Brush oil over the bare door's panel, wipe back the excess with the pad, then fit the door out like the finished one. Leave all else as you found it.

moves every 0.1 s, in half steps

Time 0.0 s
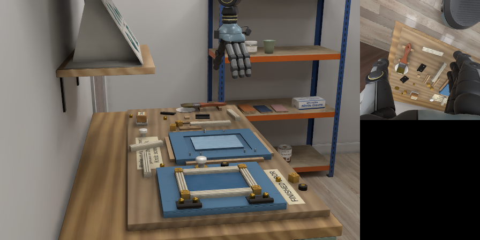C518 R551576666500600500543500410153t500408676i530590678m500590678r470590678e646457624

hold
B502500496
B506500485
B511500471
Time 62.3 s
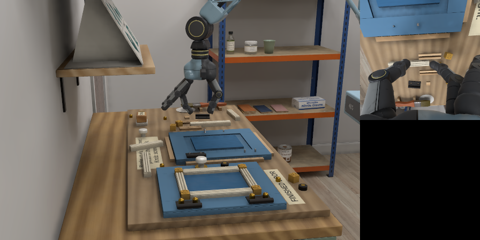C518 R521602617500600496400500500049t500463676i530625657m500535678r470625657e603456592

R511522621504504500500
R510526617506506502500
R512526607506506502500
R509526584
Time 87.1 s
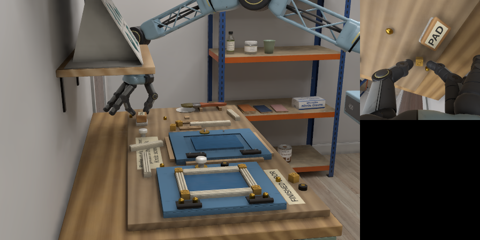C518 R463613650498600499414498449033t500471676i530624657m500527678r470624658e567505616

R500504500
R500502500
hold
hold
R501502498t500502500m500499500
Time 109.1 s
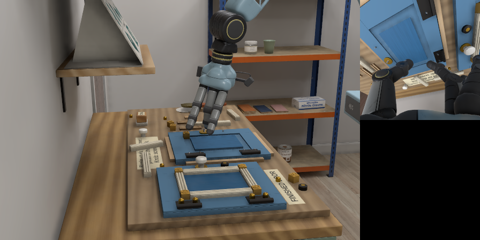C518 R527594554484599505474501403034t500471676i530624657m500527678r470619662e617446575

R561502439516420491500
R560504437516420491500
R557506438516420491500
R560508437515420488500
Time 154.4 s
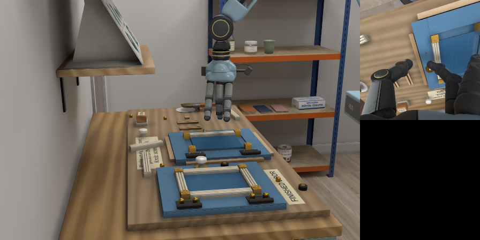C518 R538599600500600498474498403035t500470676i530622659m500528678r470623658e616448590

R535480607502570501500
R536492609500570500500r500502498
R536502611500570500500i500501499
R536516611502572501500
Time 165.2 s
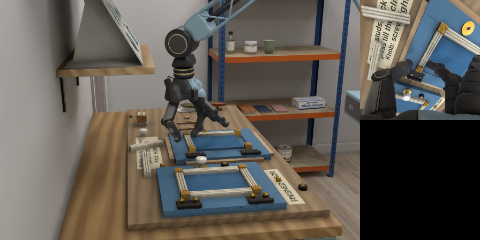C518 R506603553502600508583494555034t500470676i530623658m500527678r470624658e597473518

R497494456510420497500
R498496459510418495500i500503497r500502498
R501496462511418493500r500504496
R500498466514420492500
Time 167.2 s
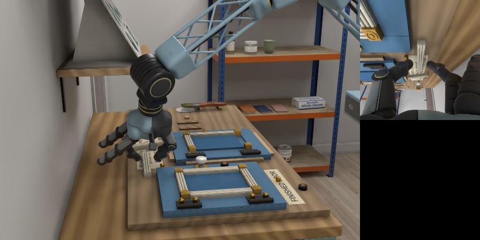C518 R478608522489588547401493489034t500470676i530622659m500527678r470622660e584490514

R491504497500498500500
R498502499
hold
hold
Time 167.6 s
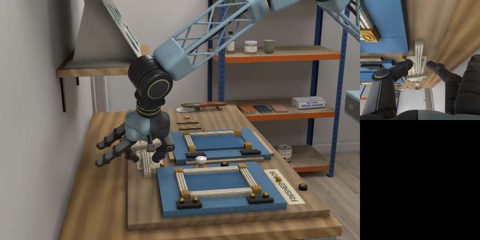C518 R478609521489588547401493489034t500470676i530622659m500527678r470622660e583492514

hold
R499504502504500501500
R499508502510500502500
R501516503512500502500
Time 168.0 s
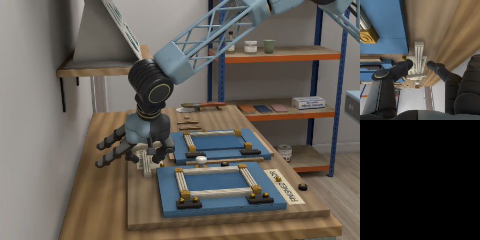C518 R478610522488585551401493489034t500470676i530622659m500527678r470622660e583493512

R501520503510500502500
R500522504
R499522502
R500514500
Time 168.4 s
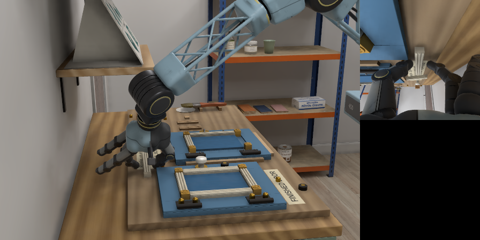C518 R478614522488583554401493489034t500470676i530622659m500527678r470622660e582497509

R502508501
hold
R500508500
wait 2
R501502498t500503500i500502498m500497500r500503497
R501498496t500504500m500495500
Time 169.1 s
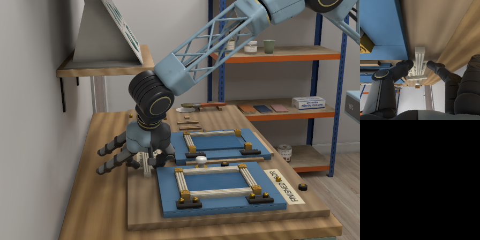C518 R478614522489583554401494489033t500471676i530622659m500527678r470622660e582498509

Rt500504500
Rt500504500i500503497m500495500
Rt500504500m500495500
Rt500504500m500495500
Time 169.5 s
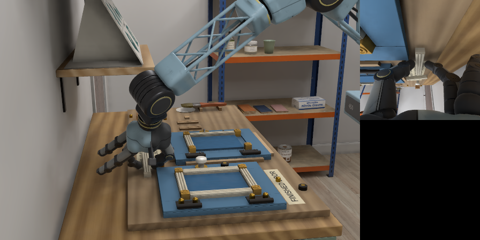C518 R478614522488584554401493489022t500476676i530621660m500521678r470621660e583497509

Rt500504500m500495500
Rt500504500m500495500
Rt500501500m500498499
Rt500503499i500500499m500494498r500501499
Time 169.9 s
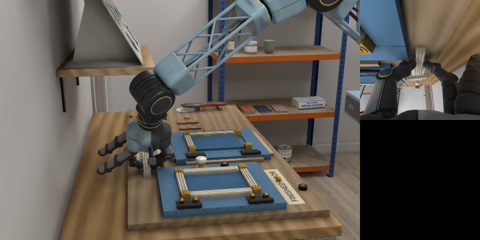C518 R478614522488584554401493489017t500478676i530621660m500518678r470621661e583497509

Ri500497502r500498502
Rt500505499i500496503m500493498r500496503
R498498499i500498501r500496503
R494496498i500501499
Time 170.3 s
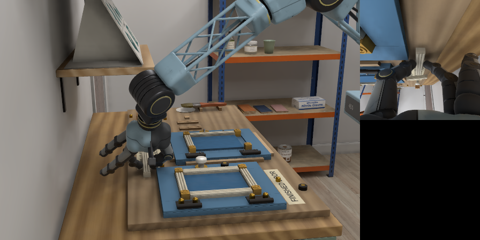C518 R478614522488584554401493489016t500479676i530611668m500518678r470616664e583497509

R487496495i500502498r500495503
R480496491
R478498479i500504497r500495504
R483500466r500494504
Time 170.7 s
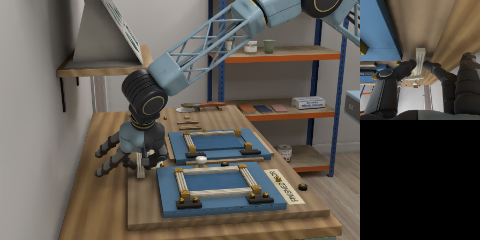C518 R474613518488584554401493489016t500479676i530609669m500518678r470612668e580500508

R493500449
R503500435i500504497r500500499
R507500428r500500499
R507500428r500499501
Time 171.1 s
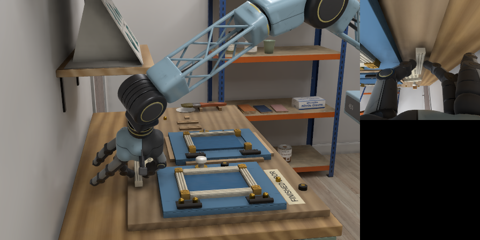C518 R474613504488584554401493489016t500479676i530610669m500518678r470608669e580506504

R507502428
R507502428
R509500431
R508500437t500504498r500501499
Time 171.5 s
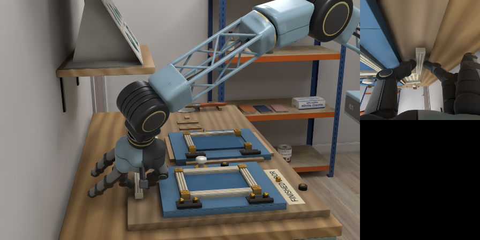C518 R475613488488583554401493489016t500479676i530610669m500518678r470606671e581513498

R505500453
R503502469500500500500
R503500486r500499500
R501500496
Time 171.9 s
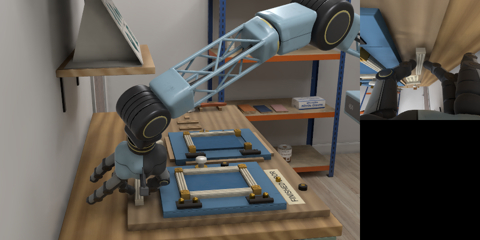C518 R476614482488583554401493489016t500479676i530610669m500518678r470606671e581517496

hold
hold
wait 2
R500498500t500502500i500502499m500497499
Rt500501500i500501500m500499500
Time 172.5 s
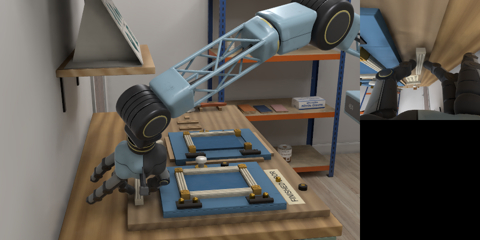C518 R476614482488583554401493489017t500479676i530611668m500518678r470605671e581517496

R500498500t500499500m500501500
hold
R499498502t500499500m500501500
Rt500498500m500501500
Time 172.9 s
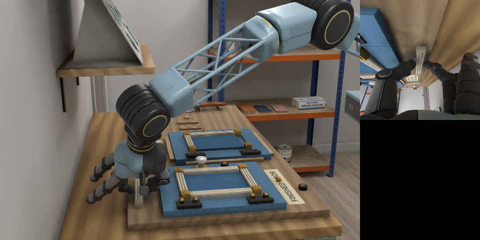C518 R476613482488583554401493489019t500478676i530610669m500520679r470605671e581517496

R500492500t500495500i500502498m500506500r500502499
R502486501t500492500i500508494m500508500r500511493
R502484501498500499500t500494500i500511492r500513491
R501486503496500499500i500509493r500514490
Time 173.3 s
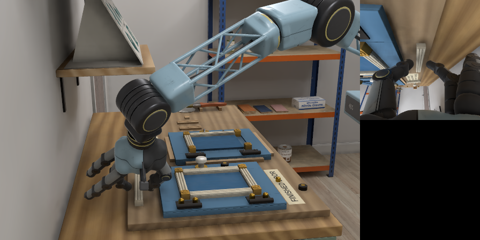C518 R476611482488584553401493489033t500471676i530616665m500527679r470616664e581516496

R498486506490500498500i500505496r500510492
R497486508482498498500i500505496
R498486512471498498500r500503497
R500490513465498496500i500505496r500502498
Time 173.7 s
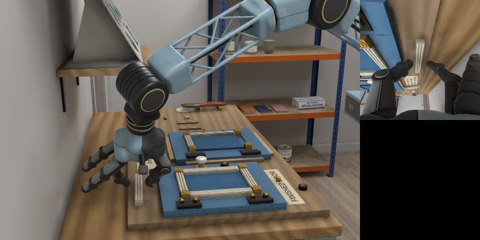C518 R476608484489591539401493489034t500470676i530620661m500528679r470623658e581507502

R500490513463498495500i500505495
R497494514461496496500
R499498515461496496500i500504496
R499498515463498495500
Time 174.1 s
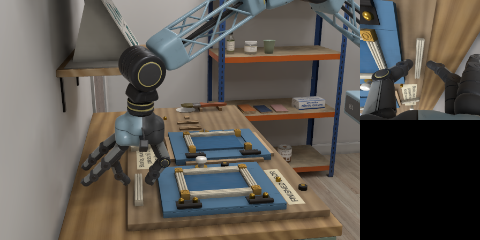C518 R476608486491599513401493488034t500470676i530620661m500528679r470624657e579494517

R498502510472500496500
R497504508480500497500
R500504504488498498500
R499502502494500500500i500505496
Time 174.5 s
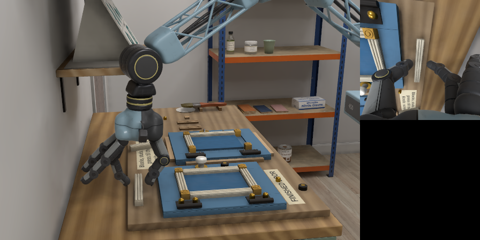C518 R475609487493600500401493488034t500470676i530621660m500528679r470624657e577490526

hold
hold
Ri500501499
hold
hold
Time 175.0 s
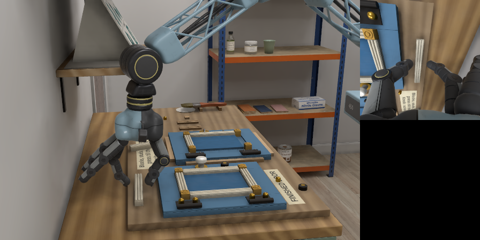C518 R475609487493600499401493488034t500470676i530625657m500528679r470624657e577490527

R501504503
R501510503500504500500
R499516502
R498522499500504500500
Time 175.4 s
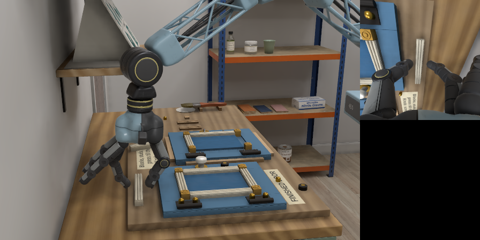C518 R475611487493600500401493490034t500470676i530625657m500528679r470624657e576491526

R500522500
R500518500
R500510500
R499506502
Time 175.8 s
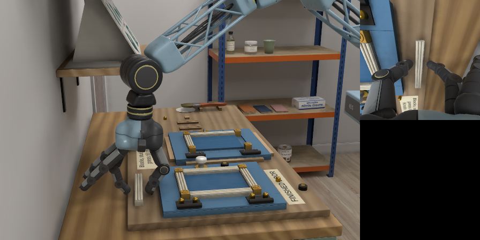C518 R475615487493600500401493491034t500470676i530625657m500528679r470624657e575493526

hold
hold
R502500501t500504500m500495499
R502496501t500505500m500494499
R500496500t500505500m500494500
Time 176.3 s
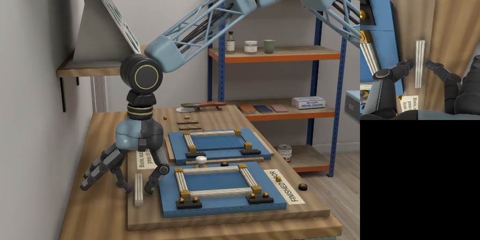C518 R475614487493600500401493491027t500474676i530625657m500523678r470624657e576492526

Rt500505500m500495500
Rt500505500m500495500
Rt500505500m500495500
Rt500505500m500495500
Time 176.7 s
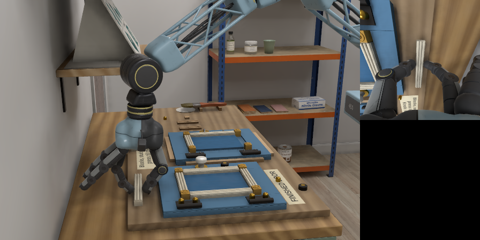C518 R475614487493600500401493491018t500478676i530625657m500519679r470624657e576492526

Rt500501499m500498499
Rt500504498i500497503m500493497r500497503
Rt500506497i500493506m500489495r500494505
Rt500507497i500493506m500488495r500493506
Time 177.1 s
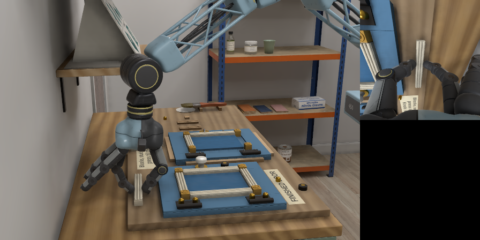C518 R475614487493600500401493491016t500479675i530621660m500518678r470621660e576492526

Rt500508498i500492506r500492506
R500496500i500492506r500492506
R504490501t500507498i500492506r500492506
R513478505500502500500i500492505r500492505
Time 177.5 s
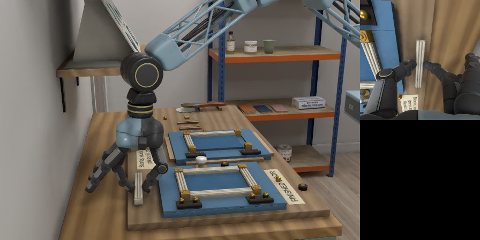C518 R476613487493600500401493491015t500479676i530612667m500518678r470612667e576492526

R526466510500508500500i500492505r500492505
R546454519500518500500i500492505r500492505
R563446532500528500500i500492505r500492505
R576446549500544500500i500493504r500492504
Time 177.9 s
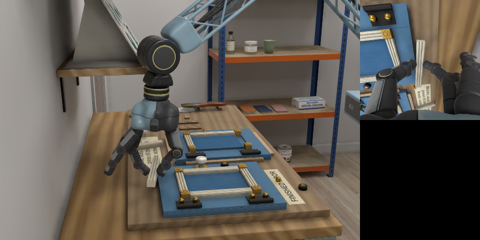C518 R487603493492600500401492508015t500479676i530602673m500518678r470602673e585480528

R580454566501560498500r500493503
R576464577501570498500e571436503
R570470583501576498500i500498501r500496502
R565478590501580496500
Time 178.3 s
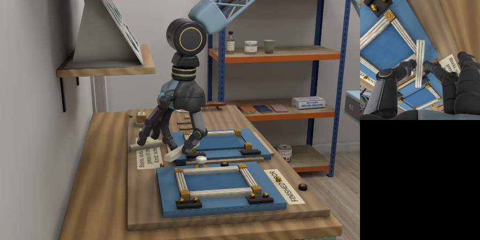C518 R503595510493600503419492558015t500479676i530599675m500518678r470596676e600465529

R560488597501582496500
R559498601501578498500
R558504602503572499500
R558514602503562499500
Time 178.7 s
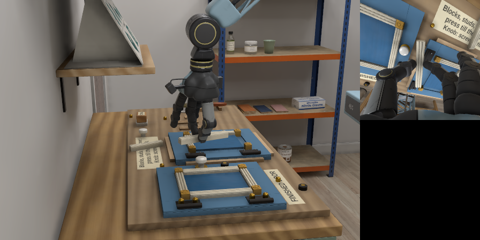C518 R516595532497600506463493593015t500479676i530598675m500518678r470594677e610457532

R558524596501552498500
R551532581501538498500
R542534565503524499500
R527530542503512499500
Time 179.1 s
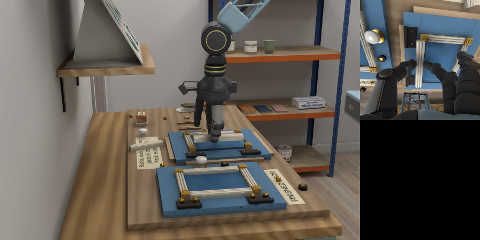C518 R527602548499600507488493599015t500479676i530598675m500518678r470594677e612454536

R515520523
R507512509501502498500
R501506503
R500502500
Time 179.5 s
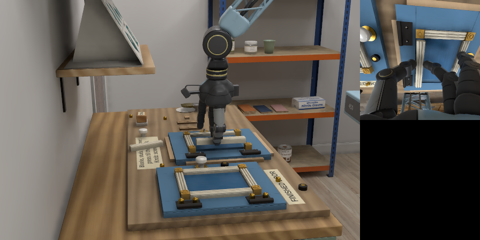C518 R528604550500600507490493599015t500479676i530598675m500518678r470594677e611455536

hold
hold
hold
R501502498500498494500
R501504496502498488500
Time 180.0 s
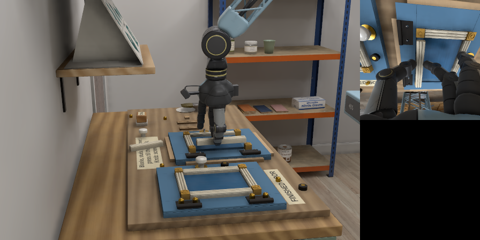C518 R529605550503600507488493599015t500479676i530598675m500518678r470594677e610455536

R500508496502500488500
R499510497501500492500
R494510500
R489508500
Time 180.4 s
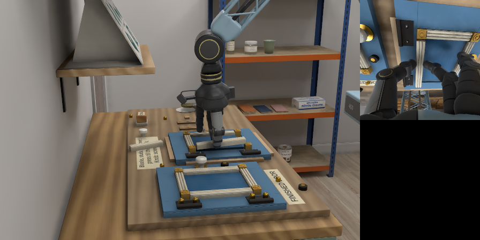C518 R528607549507599508488493599015t500479676i530598675m500518678r470594677e606458534

R494506500499500504500
R500506500499500508500
R502508501498500510500
R504510500499500508500
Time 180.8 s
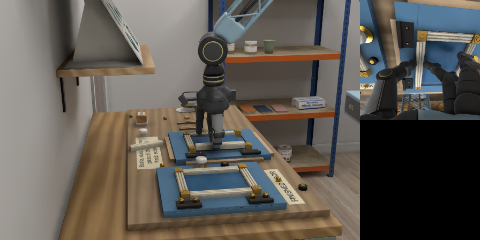C518 R528609549502600507488493599015t500479676i530598675m500518678r470594677e607458535

R504510501
R502510501499500502500
R499508502
R500504506
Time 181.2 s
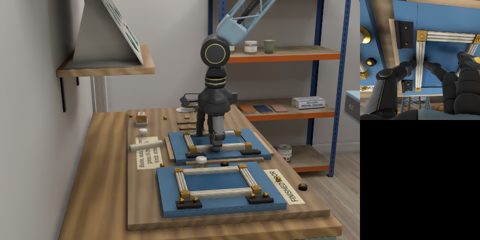C518 R528610549501600507488493599015t500480676i530598675m500518678r470594677e607458535

hold
R501504503
hold
R499506502
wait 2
Rt500505498i500499500m500492497
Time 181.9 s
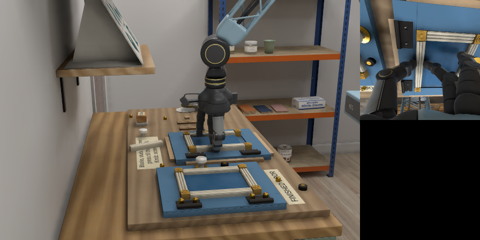C518 R528610550501600506488494599015t500480675i530598675m500518678r470594677e606458536

R500504500t500502499m500497499
Rt500499500i500501500m500501500
R501502503i500501500
hold
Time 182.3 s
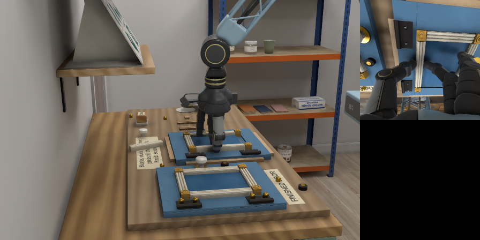C518 R528610550501600507488494599018t500479675i530598675m500520678r470594677e607458535

Rt500498501m500500499
R500496500t500496501m500503500
R500488500t500491501i500509495m500508500r500510495
R497484503t500488500i500514491m500511500r500517491
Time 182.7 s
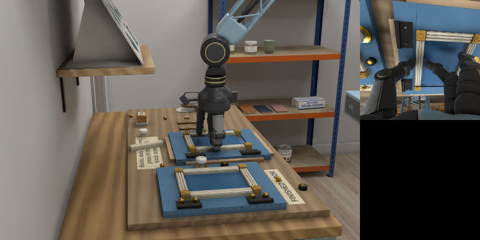C518 R528609550501600507488493599027t500474676i530602673m500524678r470599674e607457535

R491484507499496502500i500515491m500509500r500520488
R475480521497490503500t500494500i500514490r500516489
R460474534493484506500i500513490r500514489e492494533
R443472549490478509500i500506495r500510492e484496543
